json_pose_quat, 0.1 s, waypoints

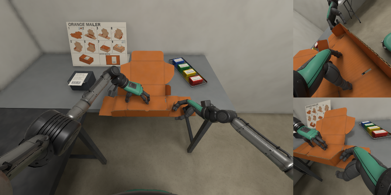R 471 -137 889, -2 71 -70, 100 3 1, 42, tips 15 18 124, 24 74 125, 6 75 125, -10 41 66, -22 39 60. L 564 69 865, 9 -3 -100, 3 100 -2, 96, tips 15 12 122, 23 -106 124, 6 -107 125, -9 -40 66, -21 -39 59. Base. Head 2 46. Camera 90 2 1414, 68 2 -74, 3 -100 0
{"right": {"position": [0.471, -0.137, 0.889], "rotation": [0.274, -0.642, -0.663, -0.270], "gripper": 0.042, "thumb": [0.015, 0.018, 0.124], "index": [0.024, 0.074, 0.125], "middle": [0.006, 0.075, 0.125], "ring": [-0.010, 0.041, 0.066], "little": [-0.022, 0.039, 0.060]}, "left": {"position": [0.564, 0.069, 0.865], "rotation": [0.045, 0.014, 0.999, -0.012], "gripper": 0.096, "thumb": [0.015, 0.012, 0.122], "index": [0.023, -0.106, 0.124], "middle": [0.006, -0.107, 0.125], "ring": [-0.009, -0.040, 0.066], "little": [-0.021, -0.039, 0.059]}, "base": [0.000, 0.000, 0.000], "head": [0.029, 0.799]}

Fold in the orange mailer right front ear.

{"right": {"position": [0.467, -0.093, 0.889], "rotation": [0.271, -0.643, -0.664, -0.268], "index": [0.024, 0.075, 0.125], "little": [-0.021, 0.039, 0.060]}, "left": {"position": [0.561, 0.075, 0.848], "rotation": [0.036, 0.014, 0.999, 0.002], "gripper": 0.089, "thumb": [0.014, 0.007, 0.123], "index": [0.024, -0.107, 0.124], "middle": [0.007, -0.093, 0.127], "ring": [-0.010, -0.040, 0.066]}, "base": [0.001, 0.000, 0.000], "head": [0.030, 0.800]}
